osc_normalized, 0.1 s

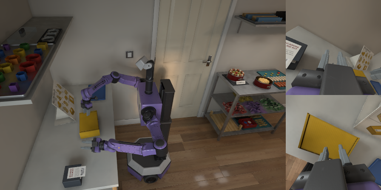R 591 40 940, 14 4 -99, 69 -72 7, 35. L 565 398 963, 98 -19 -11, -12 -89 45, 30. Base. Camera 286 1229 2019, -12 -79 -60, -99 12 4

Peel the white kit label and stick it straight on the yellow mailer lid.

[0.044, 0.006, 0.005, 0.031, -0.013, -0.119, 0.32, -0.037, 0.097, -0.008, -0.227, -0.039, 0.139, 0.37, 0.000, 0.000, 0.000]
